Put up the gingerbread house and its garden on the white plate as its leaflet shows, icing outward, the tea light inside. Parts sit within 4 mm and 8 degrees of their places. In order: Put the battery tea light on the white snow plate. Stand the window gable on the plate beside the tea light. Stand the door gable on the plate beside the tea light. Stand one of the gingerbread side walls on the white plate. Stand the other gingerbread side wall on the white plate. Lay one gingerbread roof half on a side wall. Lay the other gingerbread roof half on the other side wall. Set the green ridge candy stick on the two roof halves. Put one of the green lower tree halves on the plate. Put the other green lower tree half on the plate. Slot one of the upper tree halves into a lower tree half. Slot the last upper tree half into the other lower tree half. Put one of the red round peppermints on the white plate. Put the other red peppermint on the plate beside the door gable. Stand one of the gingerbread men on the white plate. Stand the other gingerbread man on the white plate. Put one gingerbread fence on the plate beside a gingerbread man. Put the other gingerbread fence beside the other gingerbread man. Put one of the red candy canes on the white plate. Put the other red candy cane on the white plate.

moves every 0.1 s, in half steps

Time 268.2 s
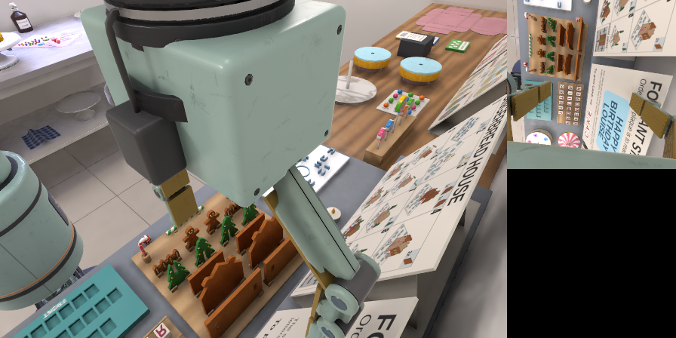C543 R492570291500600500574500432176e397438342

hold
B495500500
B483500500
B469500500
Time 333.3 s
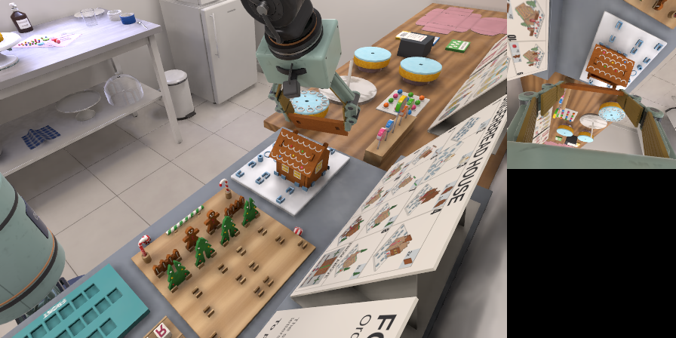C543 R531598401530588538414507551127e414450370

R529534593521530498500
R516542563517522498500
R498544532512514496500
R483544497507508496500
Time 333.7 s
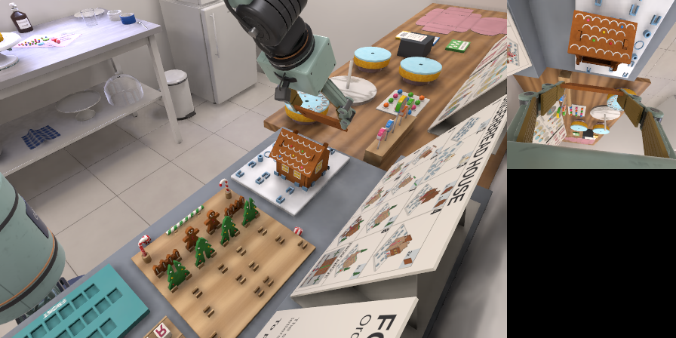C543 R534606415537583542424501565127e418453376

R477542480
R478534475
R484524481
R491512491
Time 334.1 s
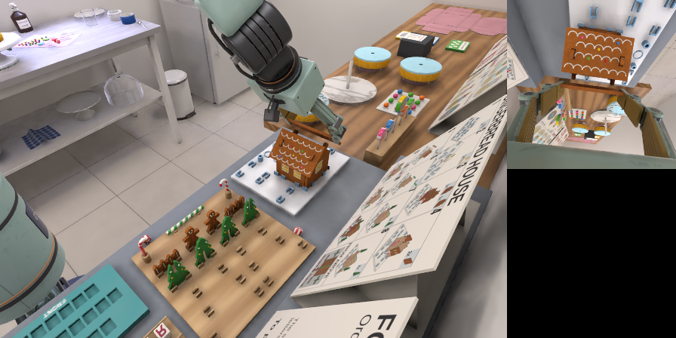C543 R530613411539582543425501567127e420455373

hold
hold
hold
R500502500
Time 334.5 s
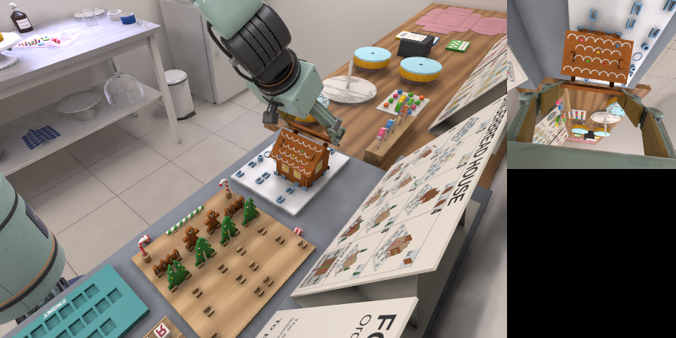C543 R530614411538582542425500567127e420455373

R498504496
R496506496
R495506494
R496506496
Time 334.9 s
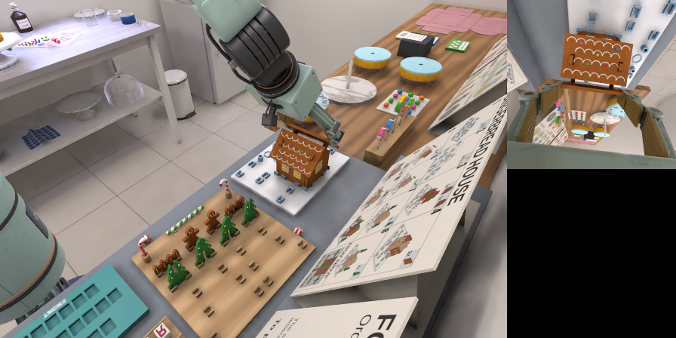C543 R529615410538582542425500566127e420455373

R496508496
R495508494
R495506494
R496506496501500502500
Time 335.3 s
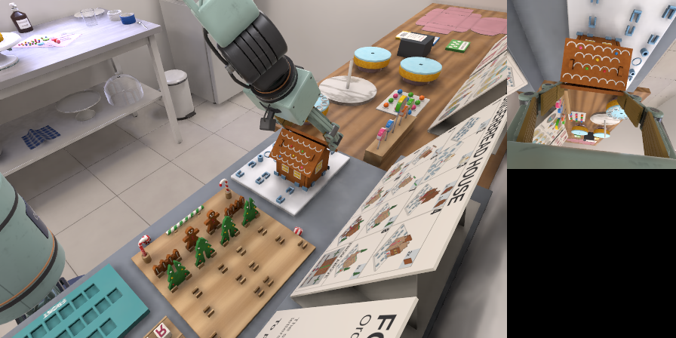C543 R528616409538582542425501566127e421455372

R496504497
hold
hold
hold
R501500502500500500511
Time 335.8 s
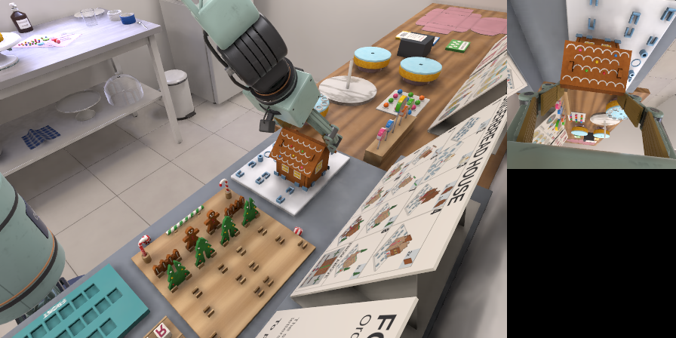C543 R527617408538582543425500566127e421456372

hold
hold
hold
hold
hold
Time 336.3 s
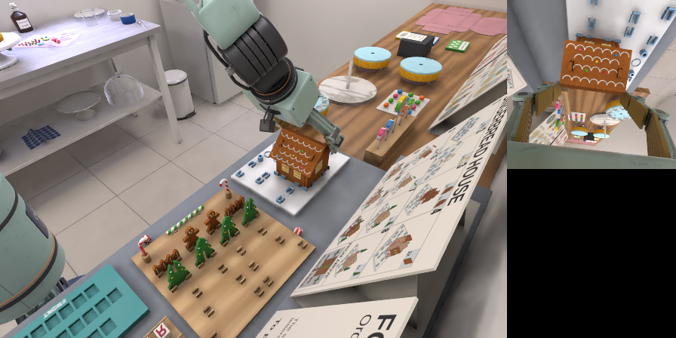C543 R528617408538582543425500566139e421456372

R495490494
R489478488
R479456477
R472444471
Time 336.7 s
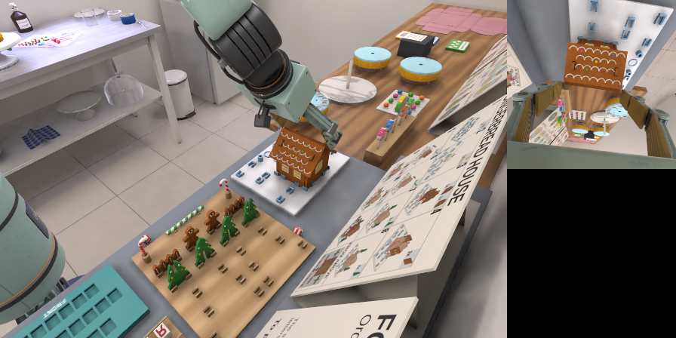C543 R525610405538582543425500567139e417452370

R468442467497494499500
R466454468496486497500
R447474466493468495500
R428488460489452492460
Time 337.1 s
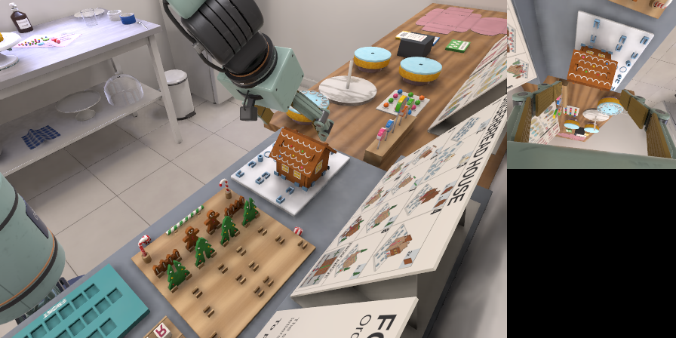C543 R515602398535582545416506554139e408445366

R424496460487440488460
R428504465487436488460
R438510471487434491460
R445510472487434491460
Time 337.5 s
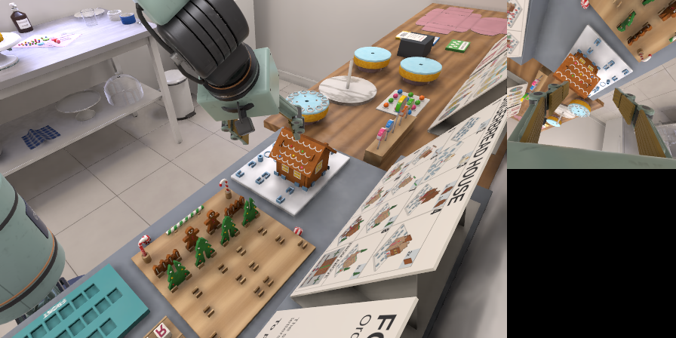C543 R501602391522584550402520510101e404443359

R452510475486434489460
R455510478486434489460
R457510481486436489460
R459512481486436489460
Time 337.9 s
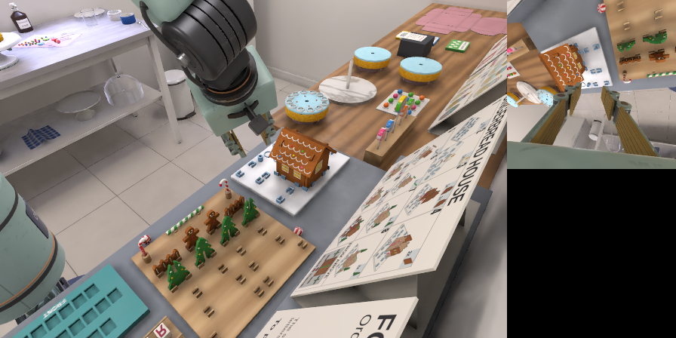C543 R491604386508587548411528463044e405444357

R460510482485434488468
R461510481485434488500
R462510483483436488500
R463512480483436488500
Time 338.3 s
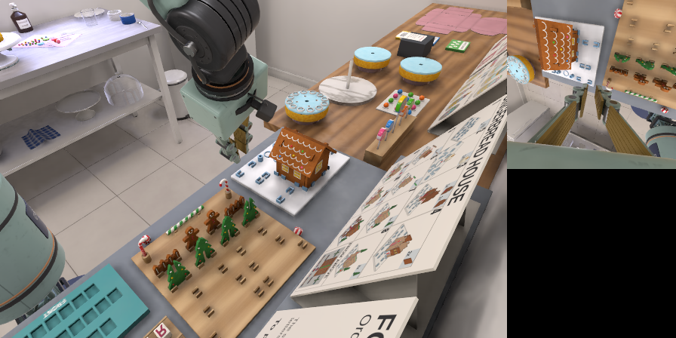C543 R483606382497592540441531425019e404443358

R462512483485436488500
R461512481485434488500
R460510482483434488500
R459512481482436487500
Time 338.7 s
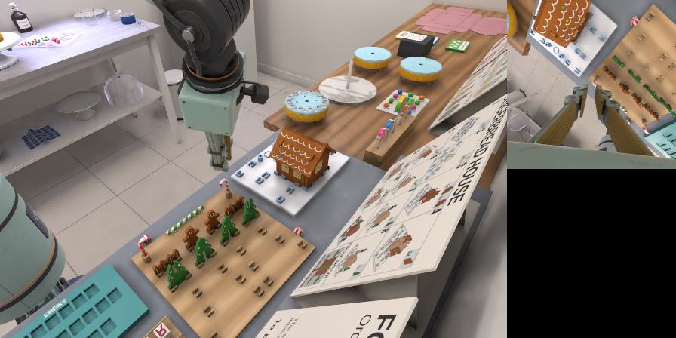C543 R474608378491596527486526404019e402441362

R458514479484436486500
R455514478484436486500
R450518476482436487500
R442520473482436487500
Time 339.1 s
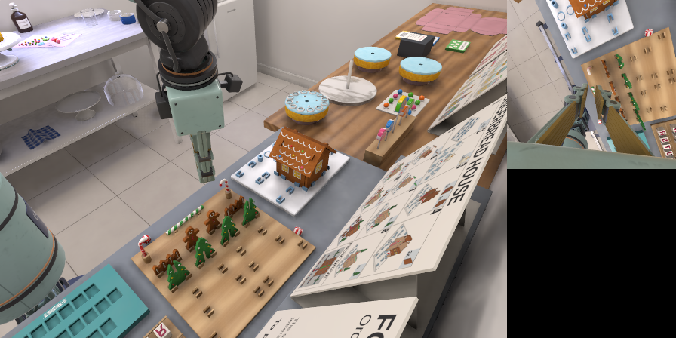C543 R464612373493599513534515407019e396437366

R435528470482436487500
R433534469485438488500
R439540473486448489500
R455548478489462492500
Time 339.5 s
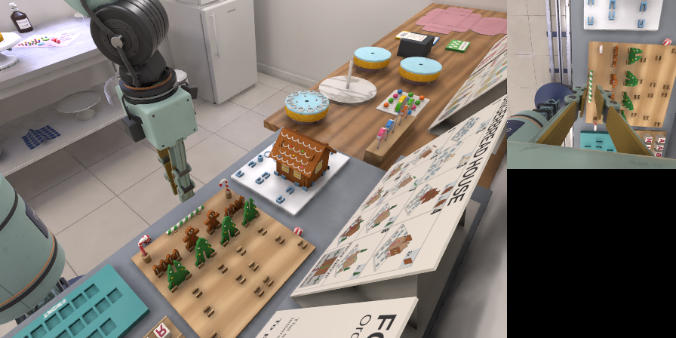C543 R451619366500600502569502428019e391434367

R475558490494480496500
R492564497
R500554500
R500536500
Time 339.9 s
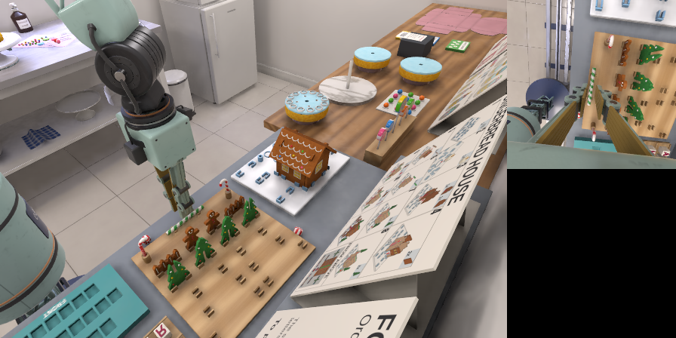C543 R449631366500600501573501432019e399439367

R499516498
hold
hold
R500506500
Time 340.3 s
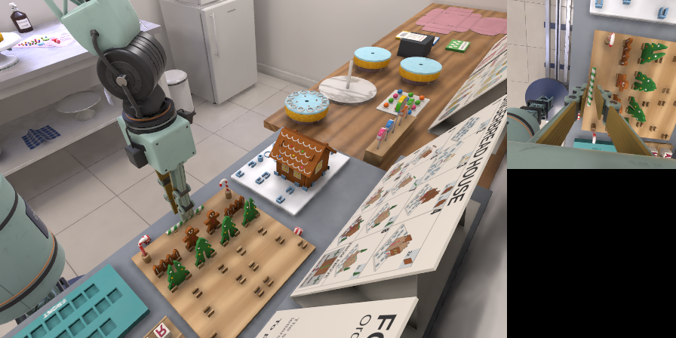C543 R449633366500600500573500432019e401440367

R500516500
R500526500
R500532500
R500528500
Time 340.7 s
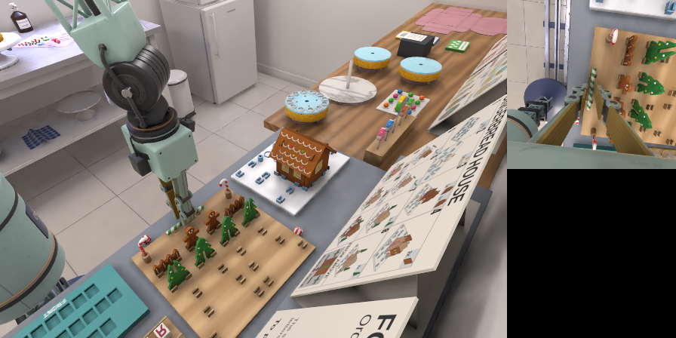C543 R449638366500600500573500432019e405443367

R500520500
R500510500
hold
hold
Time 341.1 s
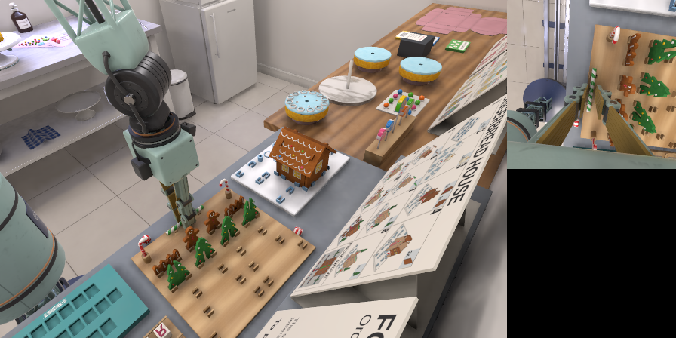C543 R449640366500600500573500432019e408445367

R500500500500500500490
hold
hold
hold
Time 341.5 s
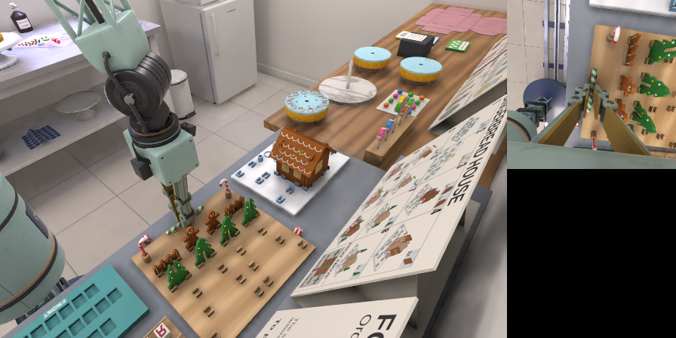C543 R449640366500600500573500432009e408445367

hold
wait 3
R500488500
R500474500
R503456501500502500500
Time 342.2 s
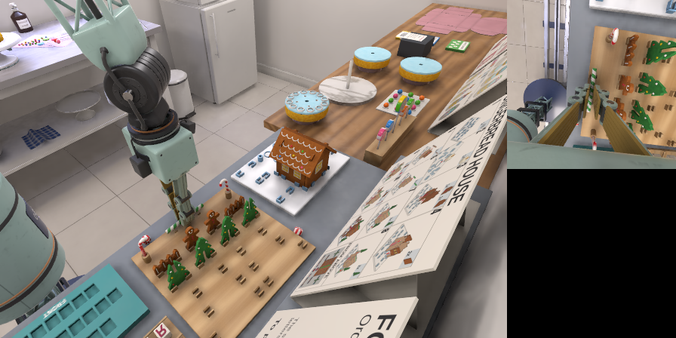C543 R449638366500600500573500432009e406443367

R508444503500506500500
R530432514500516500500
R553428529498526501500
R580432543499538503500
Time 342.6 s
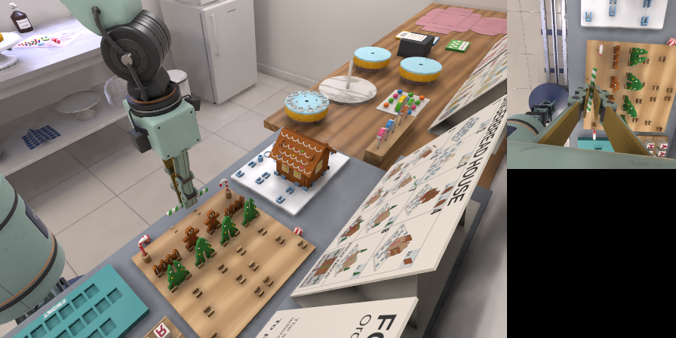C543 R455624369501600500565499424009e396437370

R594440549501548502500
R599450549502560499500
R600458551502568499500
R597462550502574499500
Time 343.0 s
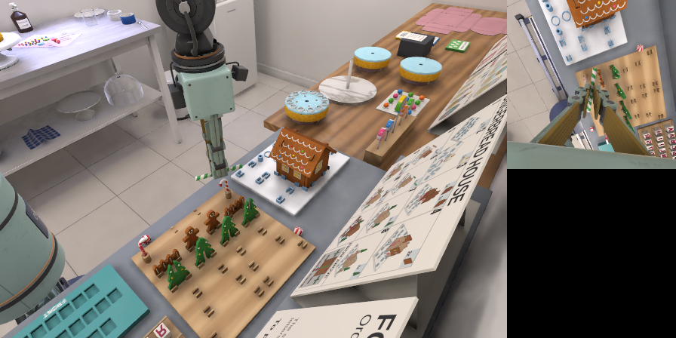C543 R475612379500600499528500404009e398439375

R594468549502574499500
R594472549501574497500
R598474551501574497500
R606476554501568497500
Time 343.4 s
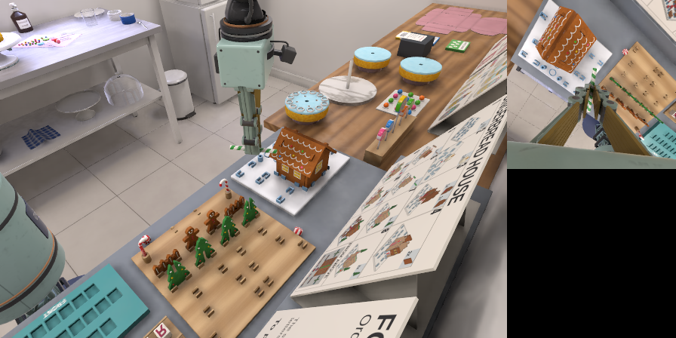C543 R495605389498600499474499404009e407444381

R607480556501562497500
R608488555502550495500
R600496552502540495500
R577508542502526495500
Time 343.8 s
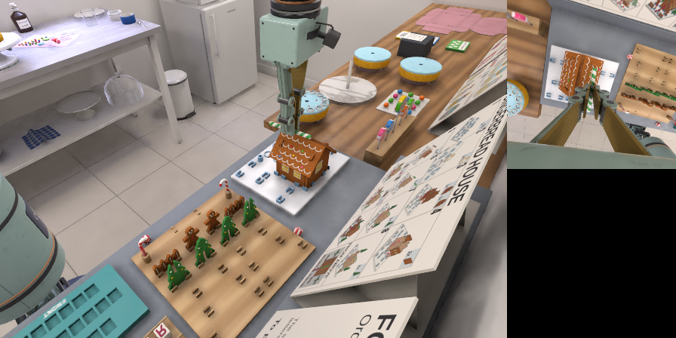C543 R517601400498600499440498420009e419455387

R552518528502516495500
R526522512502508495500
R509516504
R501512502
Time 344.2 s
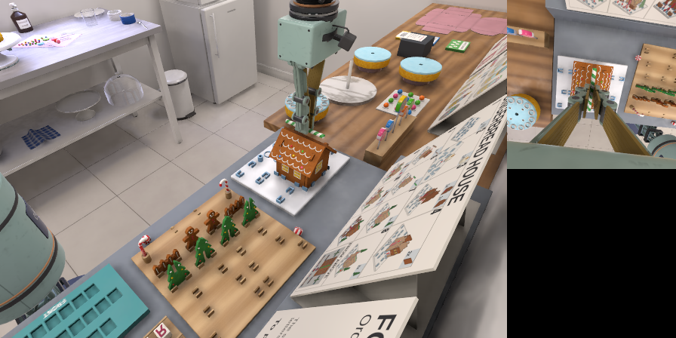C543 R524605404499600499434499425009e424460389

hold
hold
hold
R500502500
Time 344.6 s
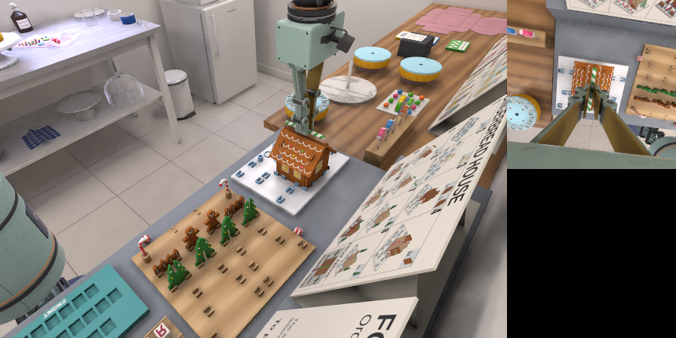C543 R524605404500600500434500425009e424460389

R500506500
R500510500
R500512500
R500510500
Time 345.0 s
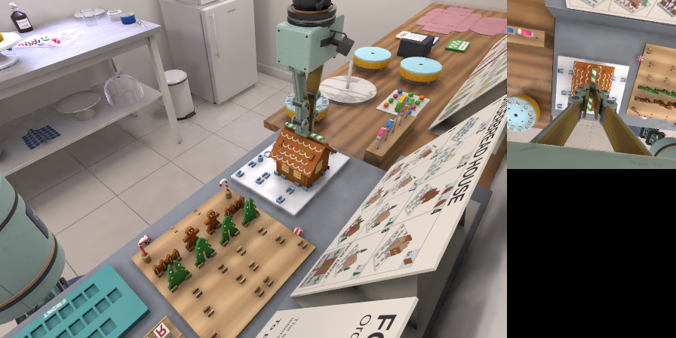C543 R524607404500600500434500425009e424460389

R500508500
R500508500
R500510500
R500508500
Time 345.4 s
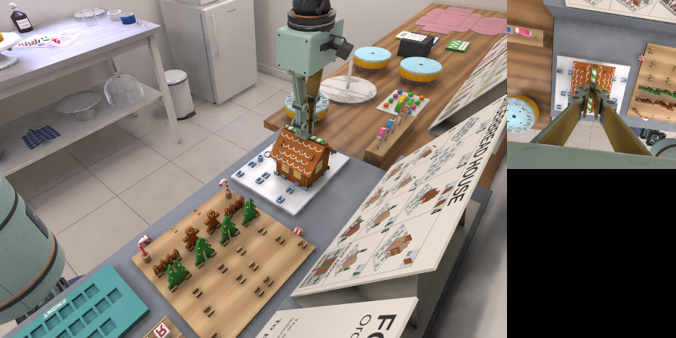C543 R524609404500600500434500425009e425461389

hold
hold
R500500500500500500508
hold
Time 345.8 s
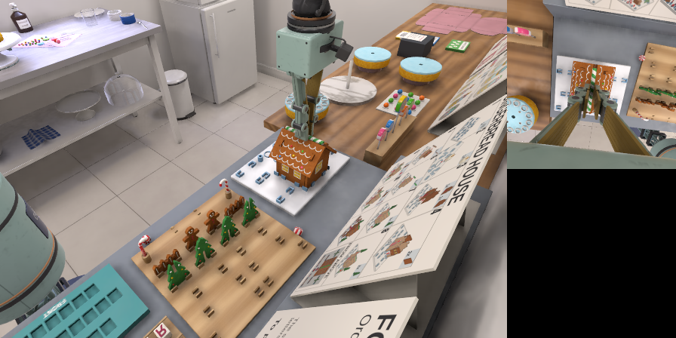C543 R524609404500600500434500425010e425461389

hold
hold
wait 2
R500490500
R500478500
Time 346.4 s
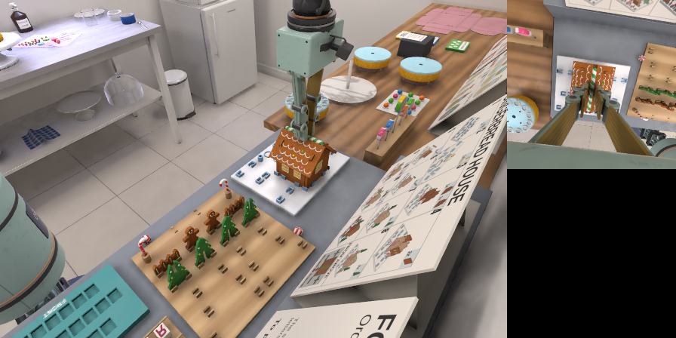C543 R524609404500600500434500425018e425461389

R497464499
R492460493
R475468472
R454480449499502503500
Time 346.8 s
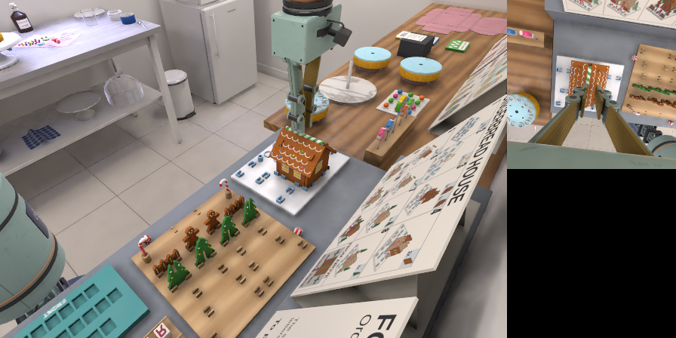C543 R520601400501600500434500425018e420456387

R435498425496502504500
R424514413495502507526
R418526409493502508500
R419534406493502508500
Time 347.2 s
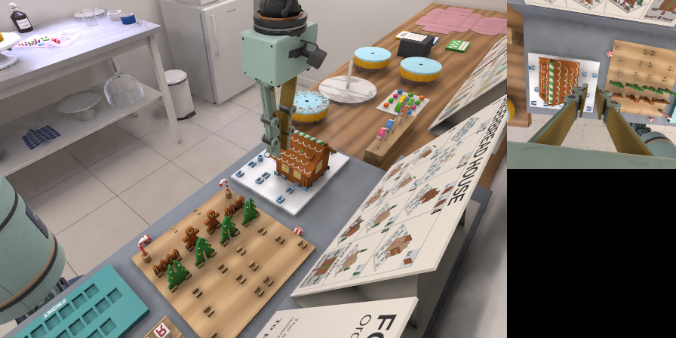C543 R504605382498600497433496426027e413449379

R420544413493502508500
R428552420493502508500
R445552440
R468546463
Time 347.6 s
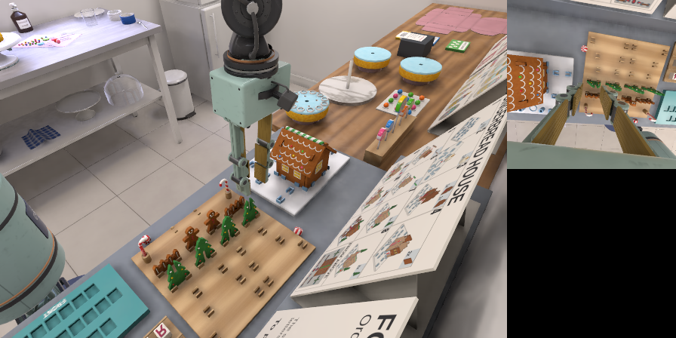C543 R491615367495600495432493427044e411447372

R485532483496500504500
R495520494
R500508500
hold
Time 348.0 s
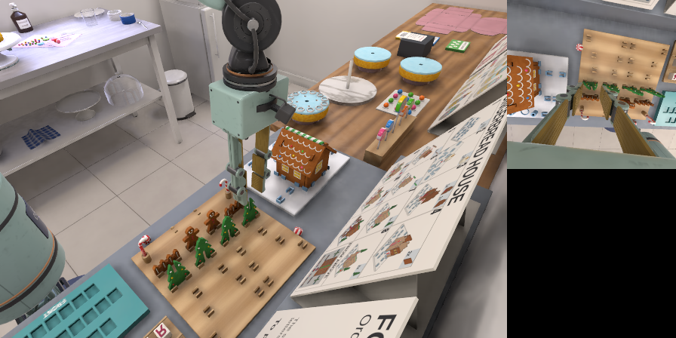C543 R490619366493600493432490427044e414449371

hold
R498510501
R497520499
R496536497
